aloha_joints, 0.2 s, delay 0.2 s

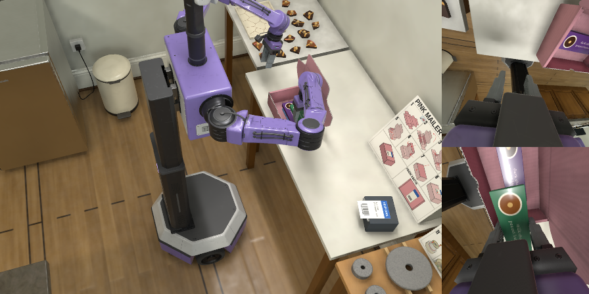R joints 92 32 74 101 -64 -90 6, 474 -86 134, -1 -1 -100, 100 0 -1, 54. L joints 95 62 74 108 -44 -99 75, 428 240 164, -26 -17 -95, 5 -99 16, 43. Torso joints 831. Base. Camera -202 -1156 1626, 16 56 -82, 96 -29 -1
[1.651, 1.083, 1.296, 1.885, -0.765, -1.723, 1.302, 0.45, 1.611, 0.552, 1.290, 1.756, -1.112, -1.576, 0.098, 0.58, 0.831, 0.000, 0.000, 0.000]

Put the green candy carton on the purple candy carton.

[1.650, 1.080, 1.296, 1.885, -0.766, -1.721, 1.303, 0.45, 1.509, 0.241, 1.294, 1.472, -1.156, -1.519, 0.119, 0.47, 0.832, 0.000, 0.000, 0.000]
